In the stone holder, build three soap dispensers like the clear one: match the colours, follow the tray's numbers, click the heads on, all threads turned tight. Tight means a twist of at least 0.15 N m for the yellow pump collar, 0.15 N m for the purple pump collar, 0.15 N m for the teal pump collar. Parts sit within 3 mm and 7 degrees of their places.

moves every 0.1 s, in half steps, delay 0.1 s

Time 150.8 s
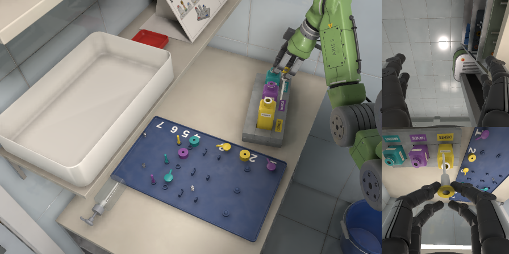C550 R552680457465593510473501404013t518486647i518516647m482512646r482489646e583662386 L433708281500600500551500586126t518574647i518426647m482426647r482574647e507662271

hold
R502498498
hold
hold
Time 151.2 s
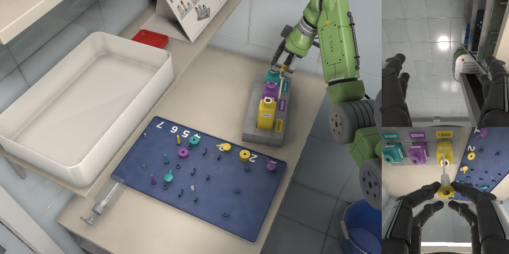C550 R551679458465593510473500404013t518486647i518516647m482512646r482489646e582661386 L433708281500600500551500586126t518574647i518426647m482426647r482574647e507662271

hold
R494498501
R486500505498500500500
R475502508496500502500
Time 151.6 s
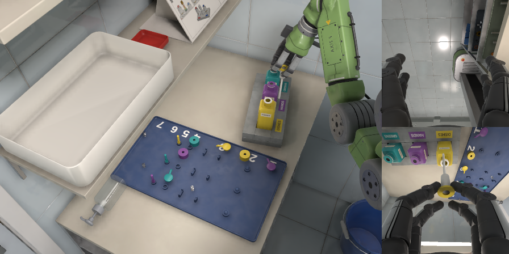C550 R551678458464593510473500404013t518486647i518516647m482512646r482489646e582661387 L433708281500600500551500586126t518574647i518426647m482426647r482574647e507662271

R469502509496500502500
R471500507496500502500
R482502504
R492510501
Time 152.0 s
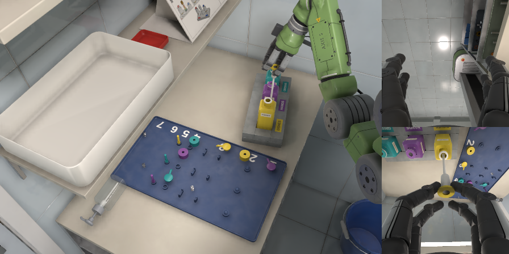C550 R544679460464593506474496404013t518486647i518516647m482512646r482489646e579661391 L433708281500600500551500586126t518574647i518426647m482426647r482574647e507662271

R500518498
R502528496
R502538498
R500552498e503528486 Le498502500
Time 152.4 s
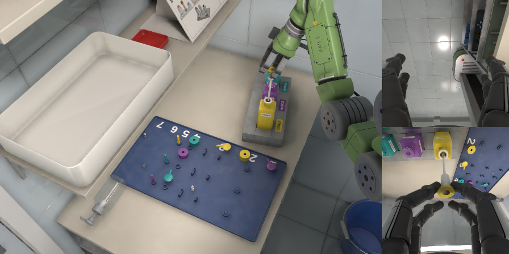C550 R543684460464593506473496404013t518486647i518516647m482512646r482489646e579666391 L433708281500600500551500586126t518574647i518426647m482426647r482574647e507662271

R500564498e504530482
R502570498
R502566498
R502550498
